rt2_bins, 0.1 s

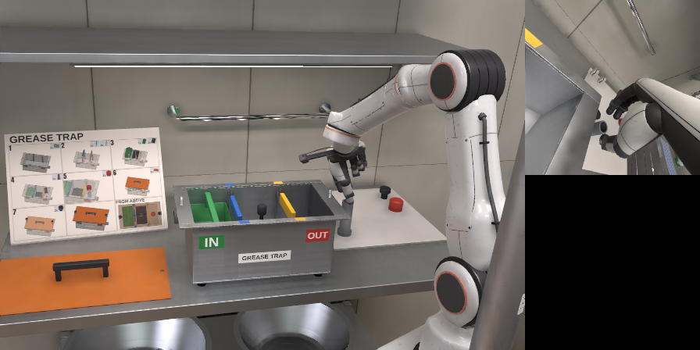R 631 -246 145, -10 -34 -94, 85 -52 10, 48, tips 21 32 176, 34 101 178, 9 101 178, -14 57 94, -30 55 85. Base. Camera -352 786 761, 74 -55 -38, -58 -81 5

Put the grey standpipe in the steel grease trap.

0 128 127 123 128 128 128 176 128 132 128 128 125 128 128 124 128 128 128 128 128 128 128 128 128 128
